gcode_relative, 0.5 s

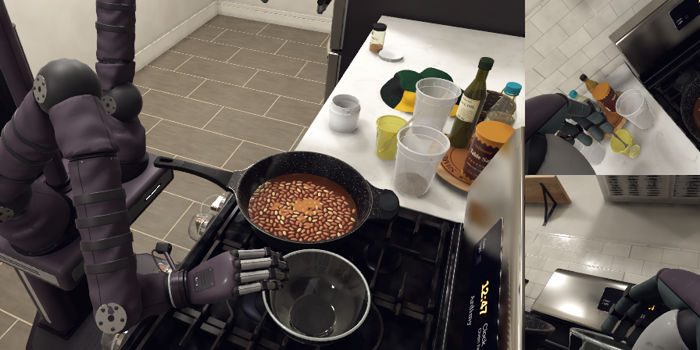R 640 -131 103, 64 61 -46, 54 7 84, 44, tips 15 12 140, 21 71 141, 4 71 141, -13 72 136, -28 74 121. L 479 355 406, 0 0 -100, -100 0 0, 114, tips 15 24 137, 21 -109 141, 4 -109 140, -13 -110 136, -28 -111 118. Camera 830 -597 760, -31 70 -65, 91 41 0

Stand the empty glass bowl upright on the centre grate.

T1 G91 G1 X-49.3 Y-18.4 Z67.0 A0.0 B0.0 C0.0 S97.5
T1 M100 (thumb) 0.2 -31.0 -0.8
T1 M100 (index) 0.3 32.2 -1.1
T1 M100 (middle) 0.0 25.4 1.1
T1 M100 (ring) 0.0 31.4 0.1
T1 M100 (little) -0.2 31.7 0.0
